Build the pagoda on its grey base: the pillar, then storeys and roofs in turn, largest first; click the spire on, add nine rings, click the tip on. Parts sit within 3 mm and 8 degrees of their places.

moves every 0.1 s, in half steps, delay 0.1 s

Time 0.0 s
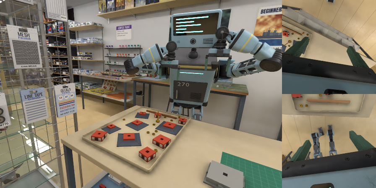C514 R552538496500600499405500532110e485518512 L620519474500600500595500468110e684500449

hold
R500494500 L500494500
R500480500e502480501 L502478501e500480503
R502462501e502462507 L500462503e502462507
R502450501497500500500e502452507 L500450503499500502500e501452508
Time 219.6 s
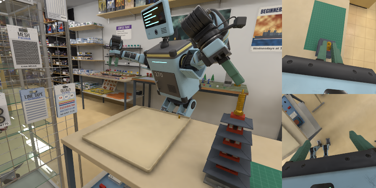C514 R441521555485598489442500581110e444494634 L572516345553576462442500418014e592484425

L509502489
L513502487
L513504487
L509506492
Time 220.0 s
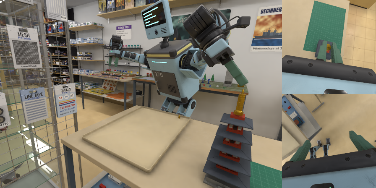C514 R441521555485598489442500581110e444494634 L574516343553576462442500418014e591485425

L503506497
hold
hold
hold
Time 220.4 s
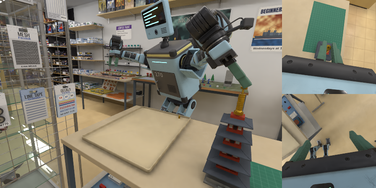C514 R441521555485598489442500581110e444494634 L575517342553576462442500418014e591485424

hold
L500502500
L500504500
L500506500
L499508502
L499508502
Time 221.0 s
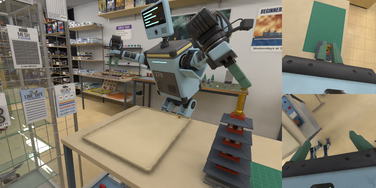C514 R441521555485598489442500581110e444494634 L575518342553576462442500418014e592486424

L500508500
L500510500
L500510500
L500510500
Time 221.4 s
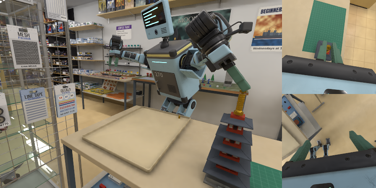C514 R441521555485598489442500581110e444494634 L574520342553576462442500418014e592486424

L500508500
hold
L500500500
hold
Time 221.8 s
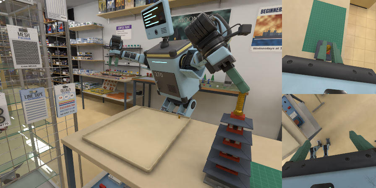C514 R441521555485598489442500581110e444494634 L574521342553576462442500418014e593487424

hold
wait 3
L501500498500500500512
hold
L500500500
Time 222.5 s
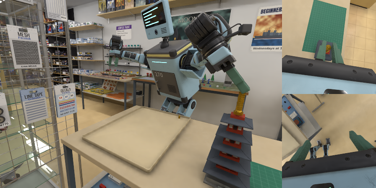C514 R441521555485598489442500581110e444494634 L575521342553576462442500418026e593487424

hold
L495494506
L485480516
L477480538502494504500
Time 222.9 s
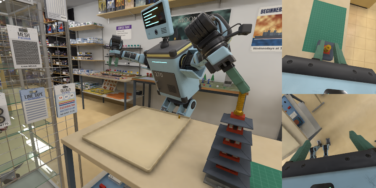C514 R441521555485598489442500581110e444494634 L574520343553576462442500418026e593486424

L479500570505486507500
L487528595506480508500
L494550609507476511500
L497562614508474512500e562522499
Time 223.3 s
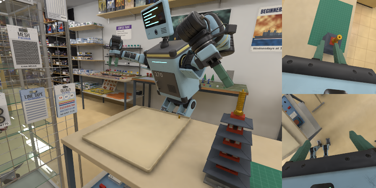C514 R441521555485598489442500581110e444494634 L570522359552580470451499413026e603487424

L499566615508472512500e560526502
L498564617505470512500e550526502
L499564618505468509500e543520504
L499564618505464507500e533518504
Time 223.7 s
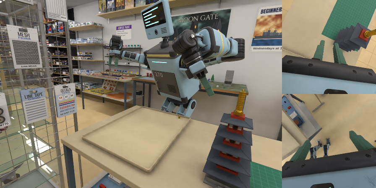C514 R441522555485598489442500581110e444494634 L569536384550585483470498405026e614492425

L499564618503460505500e524520502
L499564618503456503500
L499564618503452500500
L500564617504450495500
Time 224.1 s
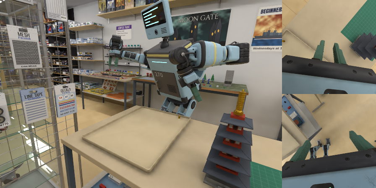C514 R441521555485598489442500581110e444494634 L569550410550587499500499400026e618496425

L499560615504446493500
L499558615505444491500e494512498
L498556610505444491500e493512496
L498554607508444491500e497516497
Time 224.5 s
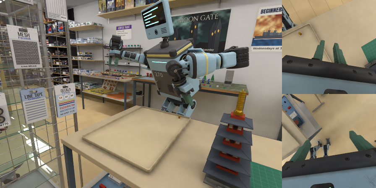C514 R441522555485598489442500581110e444494634 L569563434551584520538499408026e617500424

L496552606509444492500
L496554603509446492500e507534501
L495558594509448492500
L496560574508456494500
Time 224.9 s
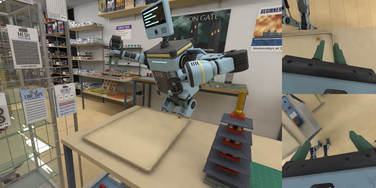C514 R441522555485598489442500581110e444495634 L569574457543579544571500430026e617506424

L495554545504470498500
L498540522503482500500e506526502
L499520507e509518502
Le504504501
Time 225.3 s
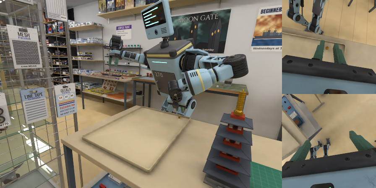C514 R441521555485598489442500581110e444494634 L568584465536576554583500445026e618510424

hold
hold
L502520501500500500497
L503538503
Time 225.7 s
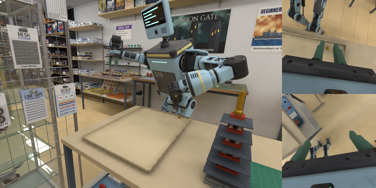C514 R441521555485598489442500581110e444494634 L568585465535577554583500445025e618510424

L503542500
L501538498
L500524500
hold
